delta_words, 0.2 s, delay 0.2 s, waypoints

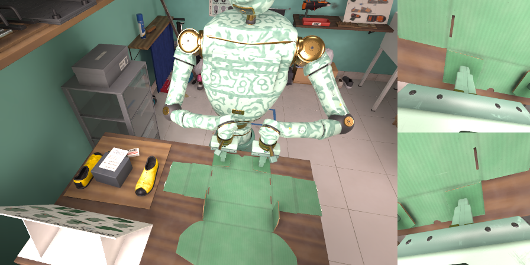R 100 816 661, 0 100 0, -98 0 18, 0. L 270 817 630, 0 100 -1, -98 0 18, 0. Base. Camera 838, -1 70 71, 100 1 0

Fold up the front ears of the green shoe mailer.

R right 1 up 11 near 1 tipaway 0 open 1 L left 2 up 21 near 3 tipaway 0 open 1 B500500500
